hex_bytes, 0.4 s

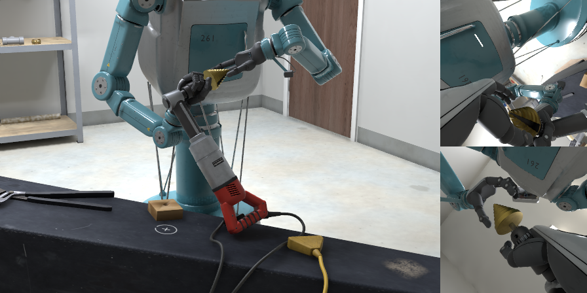R -44 287 1696, 55 -46 -70, -10 -86 49, 0, tips 41 59 104, 20 40 82, 5 37 79. L 8 285 1798, -78 34 -53, 50 -16 -85, 75, tips 15 -2 124, 21 -92 126, 4 -92 125. Camera 1101, 0 27 96, 100 0 0

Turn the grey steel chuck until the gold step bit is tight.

800800800800800800FFF80080080080080080080080080080280098180080080038D800800800800800800800800800
